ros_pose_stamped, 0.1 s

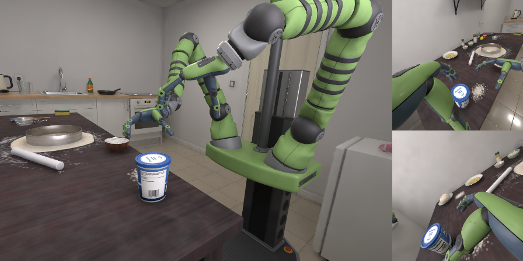R 607 -52 142, 39 82 -43, 90 -43 0, 118, tips 15 -28 141, 24 110 144, 6 111 144. L 598 142 243, -14 -34 -93, -85 52 -6, 118, tips 15 28 141, 23 -111 143, 6 -111 144. Camera 942 544 321, -65 -72 -23, -75 66 6
right_pose: {position: {x: 0.6071, y: -0.0524, z: 0.1418}, orientation: {x: -0.713, y: -0.453, z: -0.453, w: 0.287}}
right_gripper: {position: 0.1181}
right_thumb: {thumb_x: 0.0154, thumb_y: -0.0281, thumb_z: 0.1407}
right_index: {index_x: 0.0236, index_y: 0.1105, index_z: 0.1438}
right_middle: {middle_x: 0.0064, middle_y: 0.1106, middle_z: 0.1438}
left_pose: {position: {x: 0.5980, y: 0.1424, z: 0.2426}, orientation: {x: 0.473, y: -0.860, z: 0.119, w: 0.148}}
left_gripper: {position: 0.1181}
left_thumb: {thumb_x: 0.0153, thumb_y: 0.0275, thumb_z: 0.1405}
left_index: {index_x: 0.0229, index_y: -0.1110, index_z: 0.1434}
left_middle: {middle_x: 0.0059, middle_y: -0.1107, middle_z: 0.1438}

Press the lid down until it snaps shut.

finished: true
